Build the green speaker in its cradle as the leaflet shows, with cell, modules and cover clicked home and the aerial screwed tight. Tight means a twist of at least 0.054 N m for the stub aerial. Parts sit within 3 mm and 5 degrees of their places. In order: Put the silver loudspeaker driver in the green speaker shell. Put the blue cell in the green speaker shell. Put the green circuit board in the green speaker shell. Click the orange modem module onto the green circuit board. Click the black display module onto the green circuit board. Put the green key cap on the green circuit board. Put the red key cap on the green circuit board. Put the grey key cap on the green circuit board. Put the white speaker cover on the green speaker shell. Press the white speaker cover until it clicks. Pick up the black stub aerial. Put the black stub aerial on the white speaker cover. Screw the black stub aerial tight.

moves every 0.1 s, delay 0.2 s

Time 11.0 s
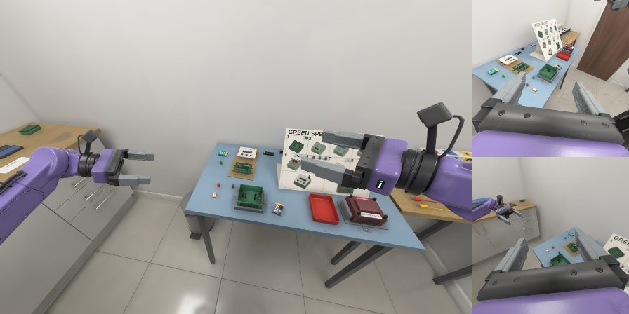C539 R544549320430521568567486573094e637569226 L438584342591531526526504403094e371589248 E507539

hold
R500497500 L500497500
R500491500e500491500 L500491500e500491500
R500481500e500482500 L500481500e500482500
R500472500e500473500 L500472500e500474501
R500468500e500469500 L500468499e500471501
R500468500e500469500 L500468499e500470501
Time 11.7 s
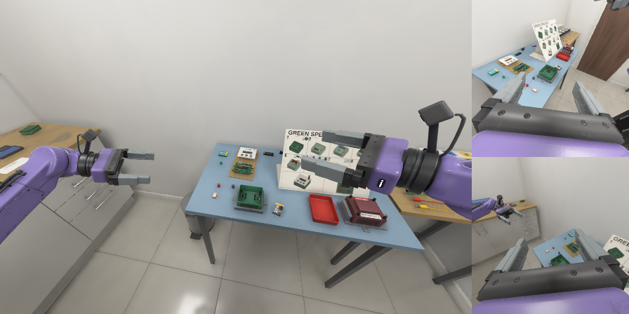C539 R544549320430521568567486573094e637569226 L438583342591531526526504403094e371589248 E507539

R500469500e500470500 L500469500e500471500
R500471500e500471500 L500471500e500471500
R500474500e500473499 L500474500e500472499
R500481500e501479499 L500481500e500476499
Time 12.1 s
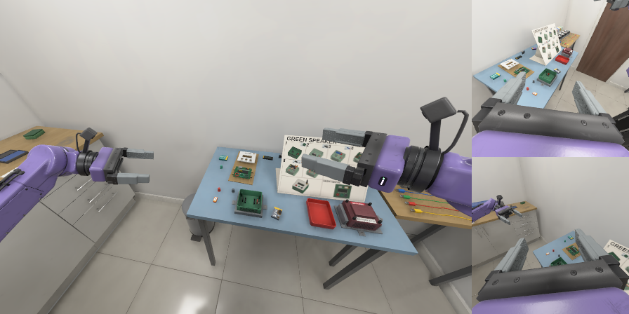C539 R544548320430521568567486573094e636567226 L438582341591531526526504403094e371588249 E507539

hold
hold
hold
R500499500
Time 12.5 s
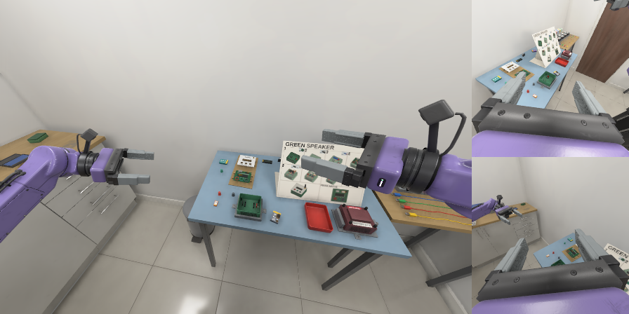C539 R544549320430521568567486573094e637569226 L437583342591531526526504403094e371589249 E507539

hold
hold
E491503
E468511
E437521
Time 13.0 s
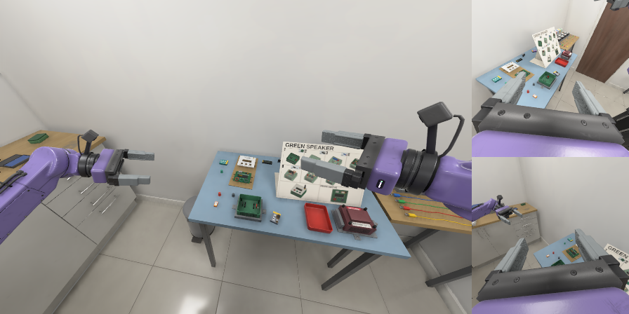C539 R544549320430521568567486573094e637569226 L437584342591531526526504403094e371589248 E507539

E413529
E408531
E427524
hold
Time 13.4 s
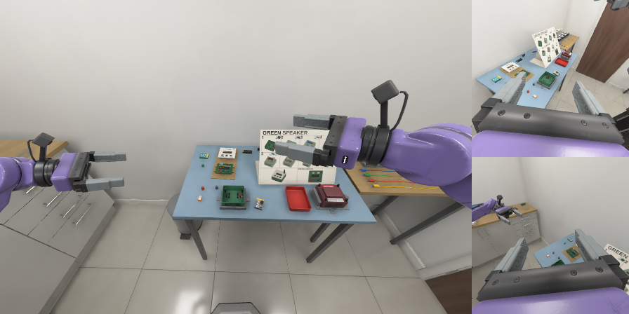C544 R521547328415521548546486588094e633567260 L412582323582531548549504413094e370588216 E493544

hold
hold
hold
hold
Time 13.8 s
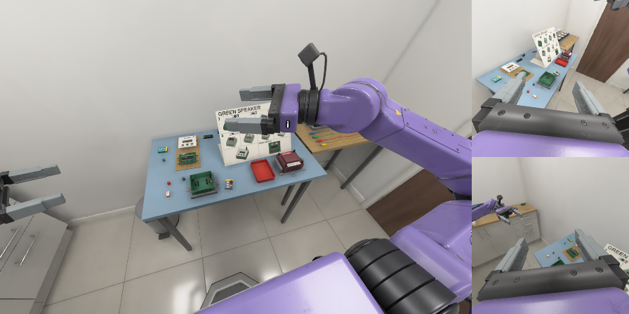C548 R501546331407521531528486595094e625566286 L396581304571531563565504424094e376586191 E481548

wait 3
L501498501501500500500
L502494503503500500500
L504489506507501500500
L506483510510501500500
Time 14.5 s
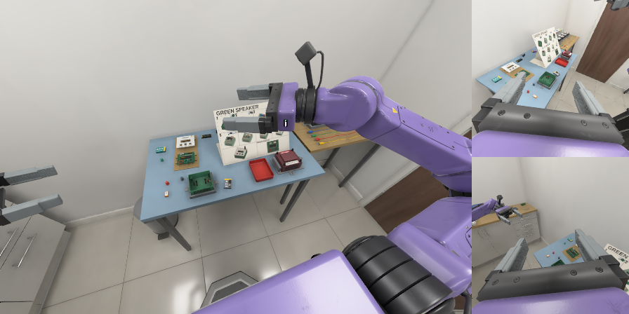C548 R501546331407521530528486595094e625566287 L395580304571531563565505425094e376586190 E481548

L507478513513501500500
L508472516516500500500
L508468519519499500500e496488507
L508463521521498500500e496486506
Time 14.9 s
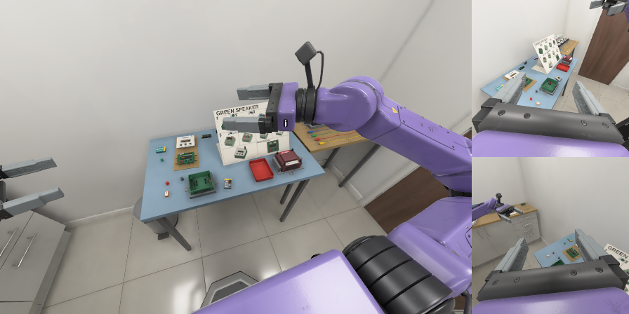C548 R501546331407521530528486595094e625566287 L397575307571525565565513425094e375585192 E481548

L508460524523496501500e495483509
L507457526525494501500
L505456529526492502500
L502455531526489503500
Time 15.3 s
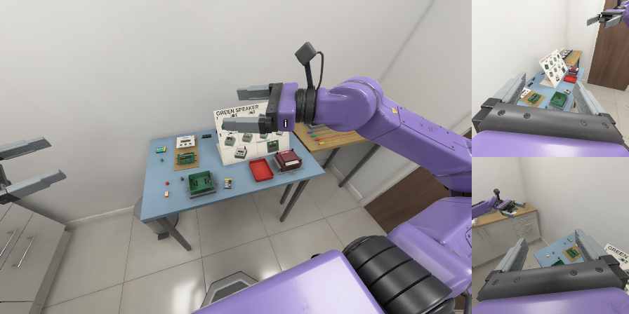C548 R501546331407521530528486595094e625566287 L399564313570510571566529431094e374581194 E481548

L498457533525485505500
L495460535524482507500
L492464536521479509500
L489470538518476511500
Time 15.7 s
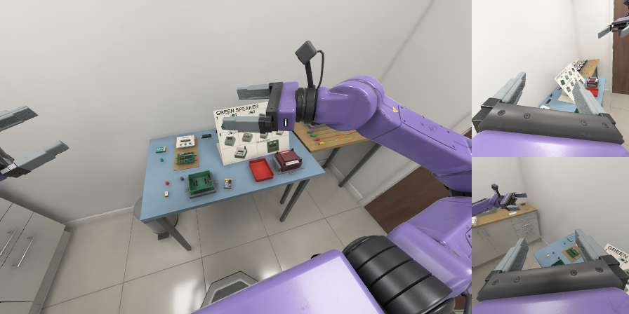C548 R501546331407521530528486595094e625566287 L400551323562492578571548449094e372576198 E481548

L486478539513473513500
L484487539509471516500e499474517
L482497538503470519500e500473517
L481507536497470522500e502470519
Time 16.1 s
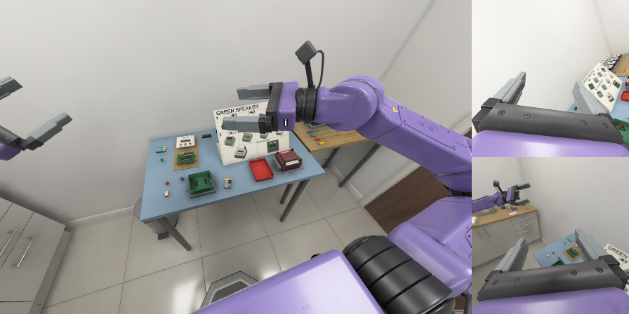C548 R501546331407521530528486595094e625566287 L397541334543482589574564477094e372569202 E481548

L482518533491470525500e503471519
L483529528485472528500e504472519
L485539522478475531500e505472519
L488548514472478532500e506473519
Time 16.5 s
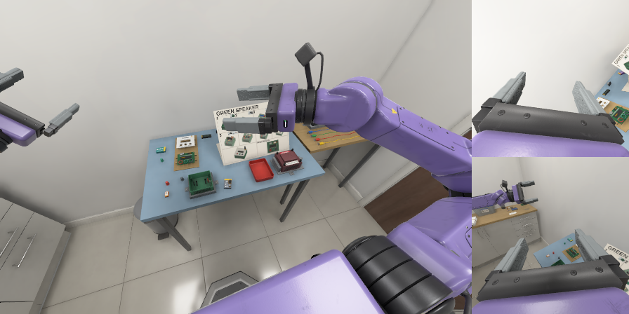C548 R501546331407521530528486595094e625566287 L391543345517490598561579497094e372560208 E481548

L491555506467483533500e508472519
L494558497463487533500e509473519
L495556489460492533500e509474518
L495550481459496531500e510476516
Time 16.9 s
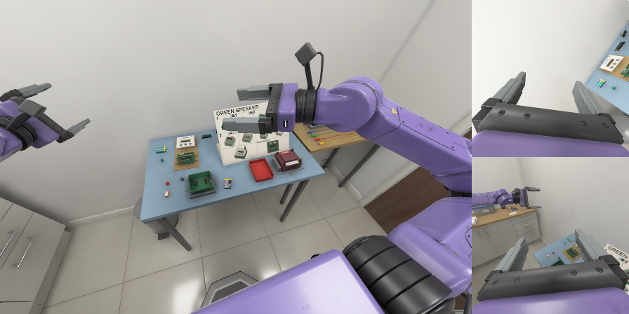C548 R501546331407521530528486595094e625566287 L388558350492519598534593484094e373552214 E481548

L496542476459501529500e510477514
L498536471460504526500e510479513
L501531468460508523500e510481512
L505528465461511519500e510482511
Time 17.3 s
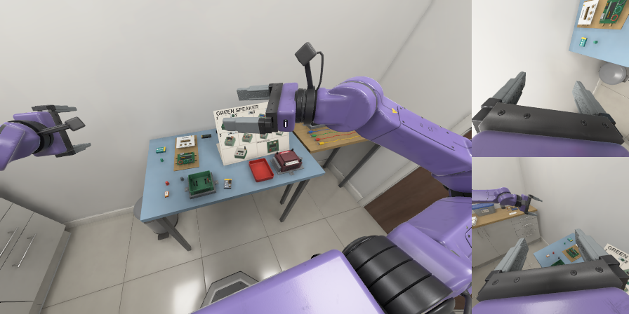C548 R501546331407521530528486595094e625566287 L386573345476552582505585448094e376545219 E481548

L509524463461513516500e510483510
L512521462463515512500e510484510
L515517463465516509500e509485509
L516513464468516506500e509487508
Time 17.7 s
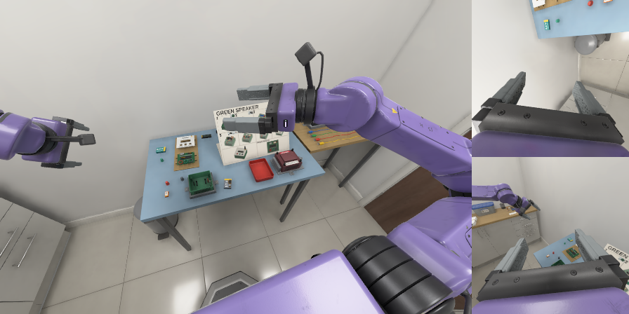C548 R501546331407521530528486595094e625566287 L388581334470575558483556419094e379540222 E481548

L517510466471516504500e508488508
L517507469473515502500e508490507
L516505472477514500500
L515504475480513499500
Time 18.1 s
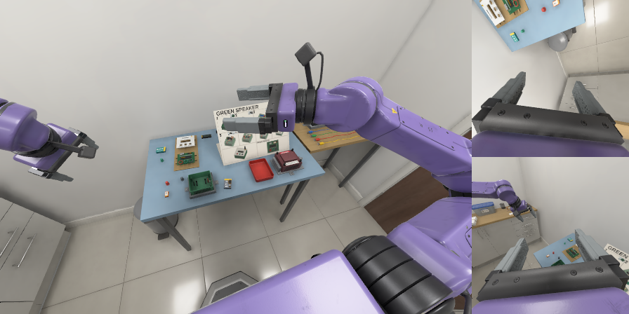C548 R501546331407521530528486595094e625566287 L392586324472589535465525410094e382536224 E481548

L513502479483511499500
L511501483487509499500
L508500487490506499500
L506500492494504499500
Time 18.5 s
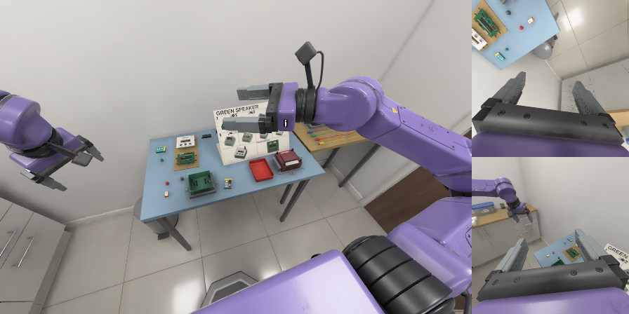C548 R501546331407521530528486595094e625566287 L397587316476595519453506412094e384533225 E481548

hold
hold
L500500499
hold
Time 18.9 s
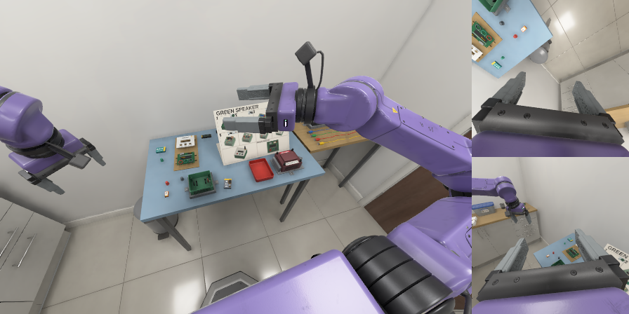C548 R501546331407521530528486595094e625566287 L399587313478596514449500414094e385531226 E481548

hold
B503500498
B510500490
B521500479
R500501504 L500502504 B532499468
B543498458
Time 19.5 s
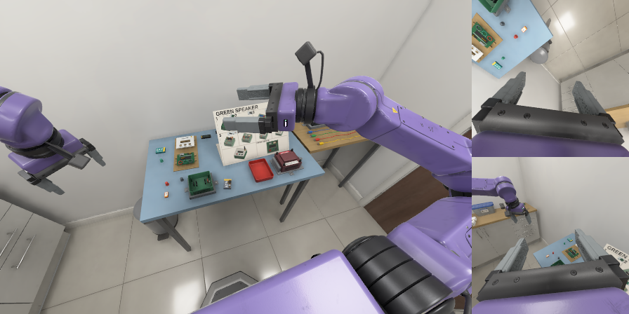C548 R501546331407521530528486595094e625566288 L399586313478596514449501414094e384532230 E481548

B552498449
R501501504 L501501504499501500500 B559497444
B565496438
B568496434
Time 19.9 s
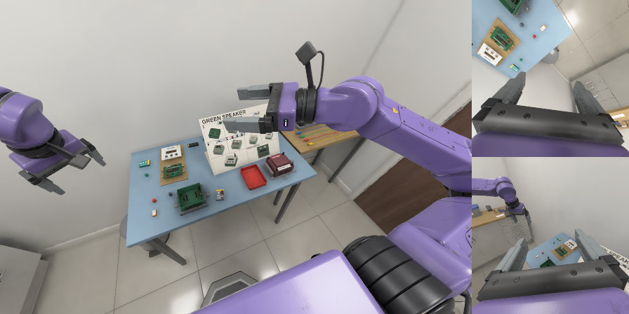C548 R501546331407521530528486595094e625566287 L399587313478597514449501414094e385531227 E481548

R502501501 L502499502 B569496435
B569496435
B567496436
B562496440
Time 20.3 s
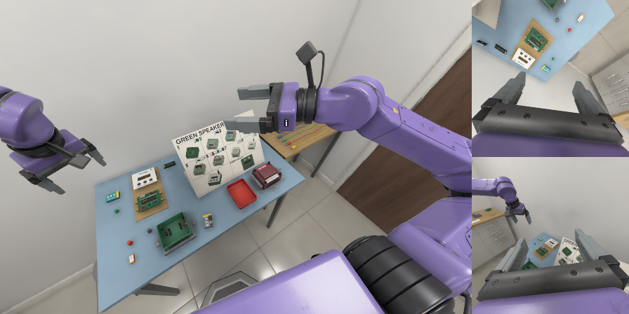C548 R501546331407521530528486595094e626566287 L399587313478597513448500414094e384531233 E481548

B555497447
L501499497 B547498456
B538498465
R500498496 B527499473
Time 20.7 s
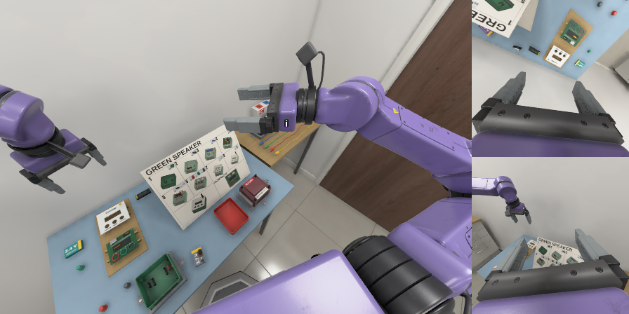C548 R501546330407521530528486595094e625566285 L399587313478597513448500414094e385531226 E481548

B516499485
R500498496 L500498495
hold
hold
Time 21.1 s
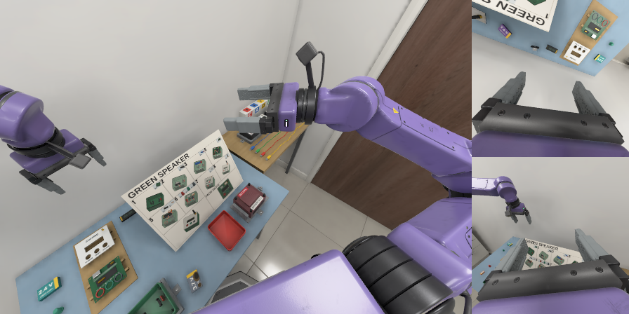C548 R501546330407521530528487595094e625566285 L399587313478597513448500414094e385531225 E481548

L500500498500499500500
L500501502
hold
L500500501500500500500
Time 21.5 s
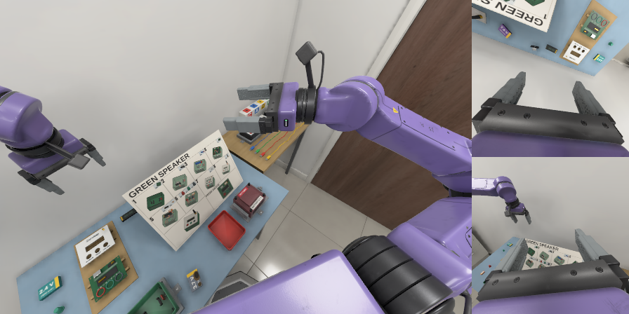C548 R501546331407521530528486595094e625566287 L399587313478597513449500414094e385531227 E481548

hold
hold
hold
hold
